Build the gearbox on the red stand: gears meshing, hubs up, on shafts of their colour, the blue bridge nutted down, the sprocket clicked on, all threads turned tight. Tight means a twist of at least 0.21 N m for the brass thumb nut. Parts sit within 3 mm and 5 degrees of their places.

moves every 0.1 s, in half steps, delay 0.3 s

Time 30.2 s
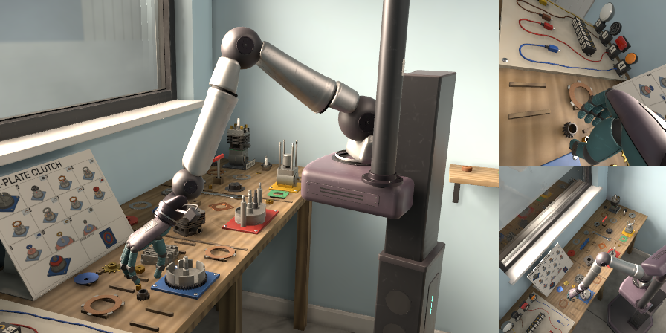C515 R441641522500600500412500452036t515522624i521572625m504572625r487573621l473575610e497510560

hold
R500506496
R496516493498500501500
R495526491
R496530493
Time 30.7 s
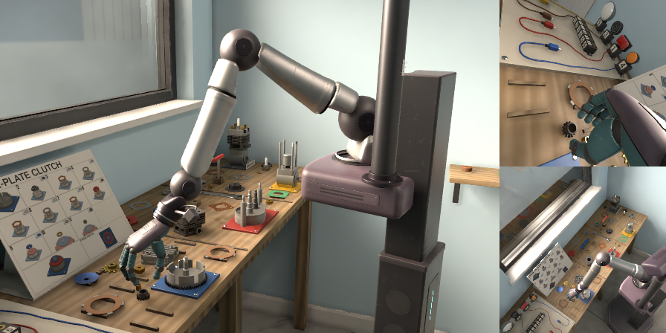C515 R441642523500600500412500452036t515522624i521572625m504572625r487573621l473575610e496511561

R500526496
R501522497
R500514500
R503510501
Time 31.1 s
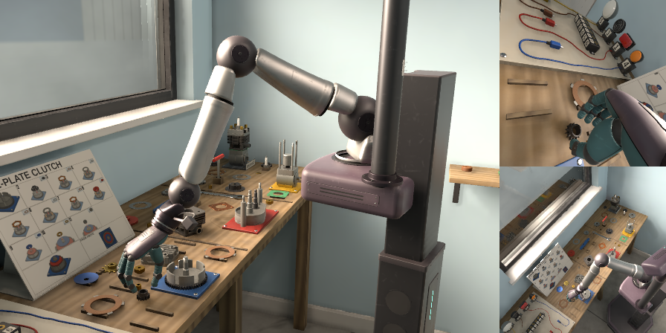C515 R440646521500600500412500452036t515522624i521572625m504572625r487573621l473575610e494515561

hold
R503500501
hold
hold
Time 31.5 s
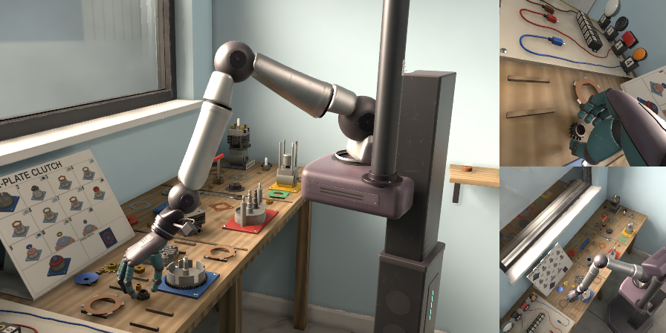C515 R439649521500600500412499452036t515522624i521572625m504572625r487573621l473575610e493518560

Rt500512500i500489500m500488500r500489500l500490500
hold
Rt500511500i500489500m500489500r500489500l500490499
Rt500503499i499498499m501499499r500494500l500493499
Rt501508497i499498498m501498498
Rt501513496i499496498m501497498
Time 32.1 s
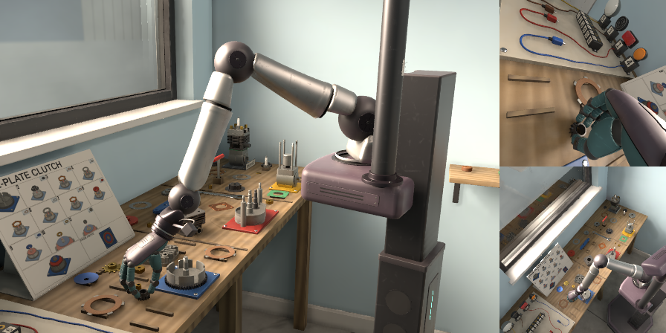C515 R439649521500600500412499452018t515530624i521563625m503563626r487564621l473567610e493518560

R503494501
R503486501i500493498m500495498r500499500
R504468503i500492498m500494498r500498500l500499500
R505448506499500503500m500493498l500498500
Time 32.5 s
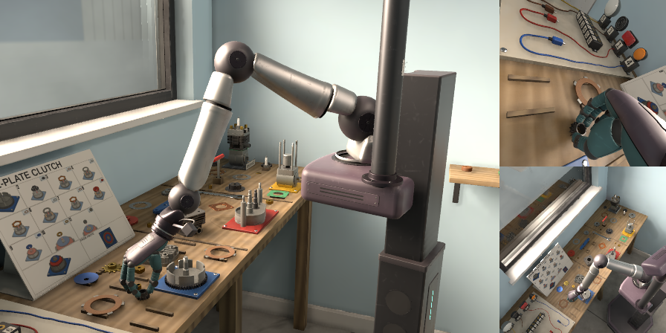C515 R439649521500600500412499452016t515532624i521563625m504564626r487560621l472561609e493518560

R515428524497504508500
R529416551493508517500
R546416580492514527500
R560428606491518534500
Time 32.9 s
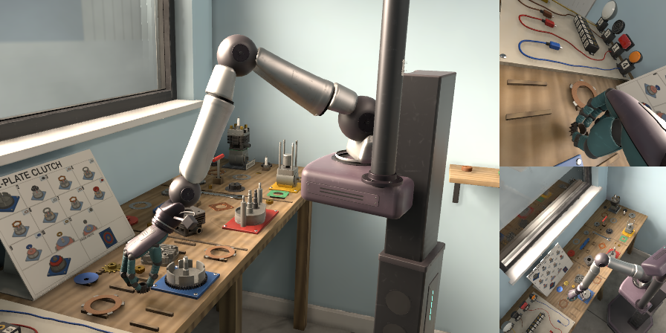C515 R440642522498600499412498452015t516533624i521562625m504564626r487558621l473560609e496511562

R569444620491522539500
R574460628492524540500
R575470630494526537500
R574478633497528533500
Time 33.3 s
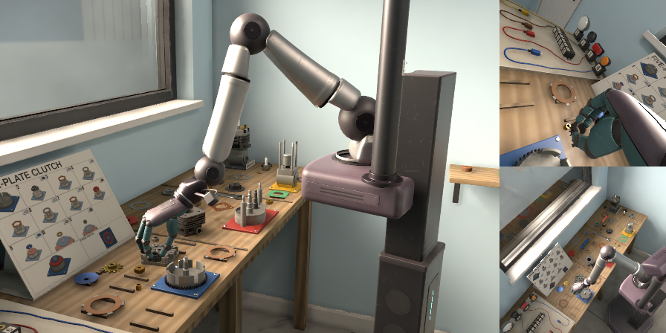C515 R448628539479598495410478462015t516533624i521562625m504564626r487558621l473559609e503500572

R574482633500530530500
R574484633501532524500
R571484632502534517500
R569482633502534508500
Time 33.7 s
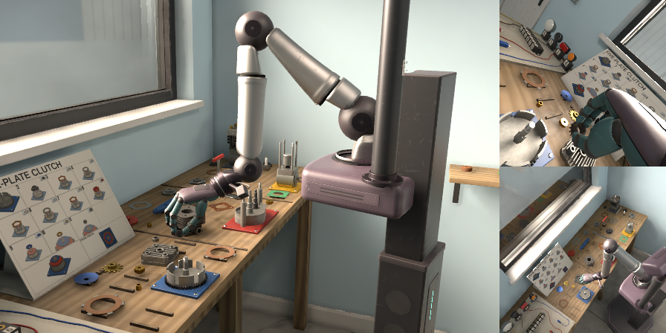C515 R460623562458591498412458478015t516533624i521562625m504564626r487558621l473559609e505501585

R569482633503534501500t499511497m500494497
R568482631503534494500
R567482632500536487500
R566480630497534481500
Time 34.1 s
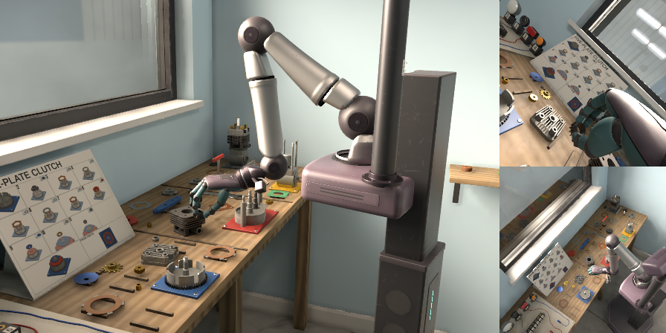C515 R470621583452587507412452494015t516533624i521562625m504564626r487558621l473559609e506503594

R565478633494534476500
R565478633491532471500
R563478634488530468500
R563478634483528468500
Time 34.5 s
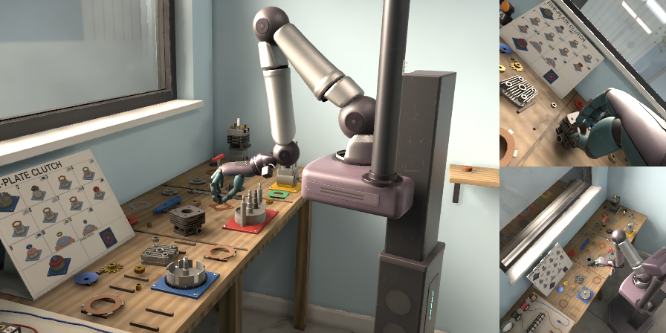C515 R482618607462591516409460513015t514532624i521562625m503563625r487558621l473559609e516496602

R564484636482526469500e579460513
R565490638480522470500e572478530
R561504630480518474500e557500549
R557520617483516480500e543518561
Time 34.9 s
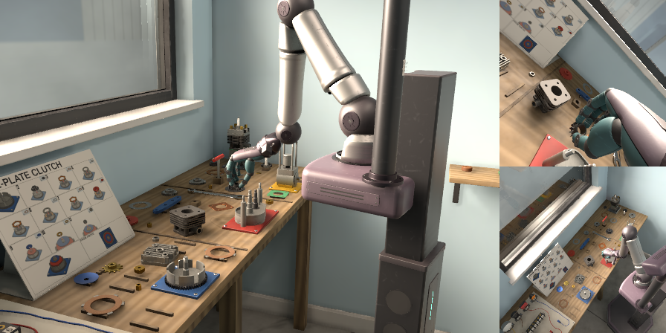C515 R494614630482598512408479532015t514532624i521562625m503563625r487558621l473559609e532484603

R545534587489512488500
R529540552495506494500
R515534524496502497500
R506526508
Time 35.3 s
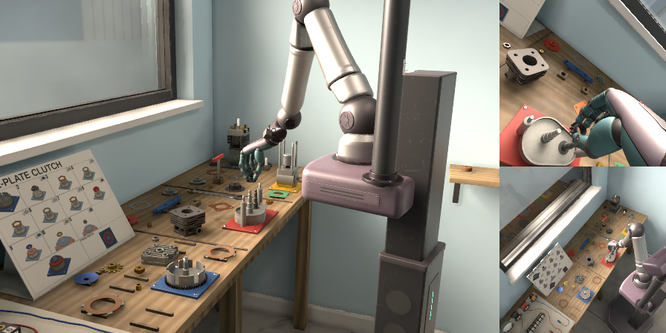C515 R505616653498600502410497544015t514532624i521562625m503563625r487558621l473559609e543483611

R503516501
R502508499
hold
hold
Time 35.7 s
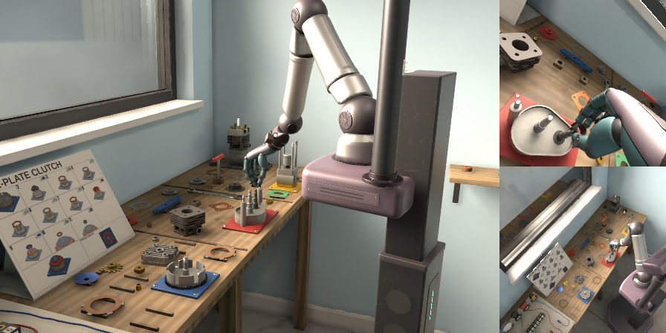C515 R507623658500600499411500545015t514532624i521562625m503563625r487558621l473559609e543489618

hold
hold
hold
R500498496
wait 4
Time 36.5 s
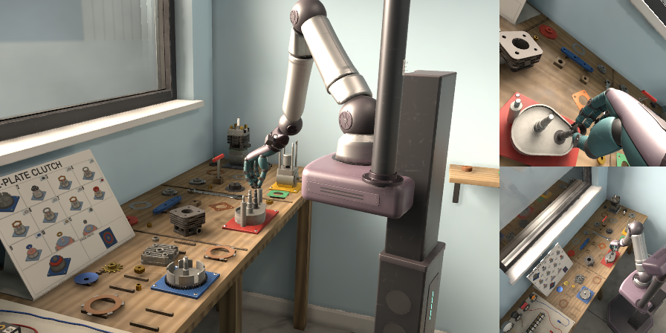C515 R507623658500600499411500545015t514532624i521562625m503563625r487558621l473559609e542489619

R503502496506500503500t501512496i500494498m501495498
R503504494512500505500
hold
R502506499
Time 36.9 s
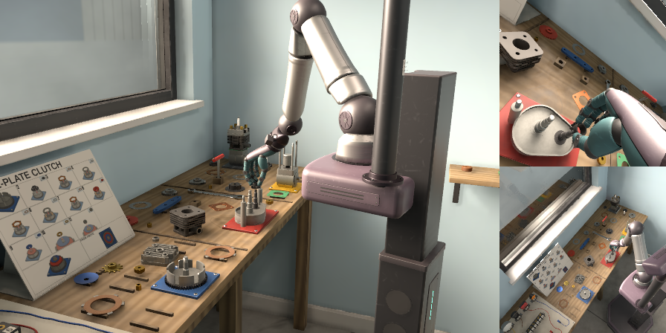C515 R507623657500600500411500545015t514532624i521562625m503563625r487558621l473559609e542489618

R502514499
R502526499
R502538499
R502546499
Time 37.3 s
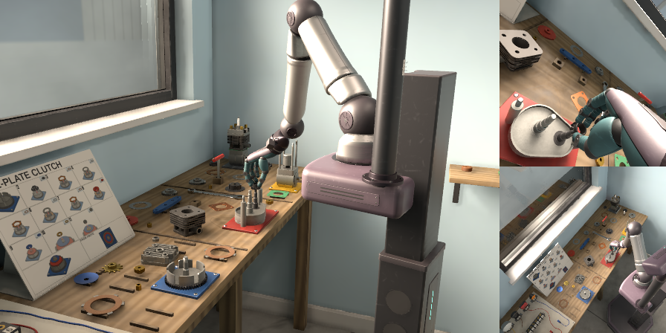C515 R507624657497600504411496545015t515532624i522562625m504563625r487558621l473559609e540490618

R502546499
R504540498
R504528498
R504522498
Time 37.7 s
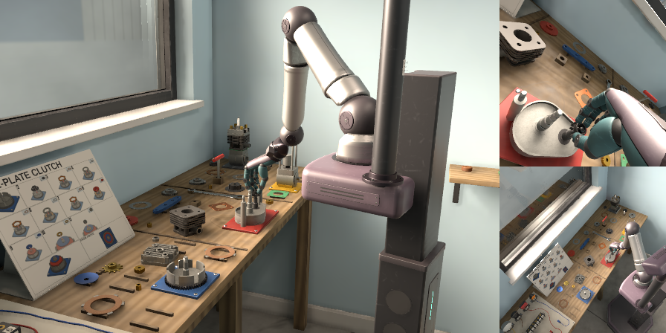C515 R507631657497600504411496545015t515533624i522562625m504563625r487558621l473560609e537495621

R504526495
R504532495t502512496m500496498l499502501
R506538495
R507544496
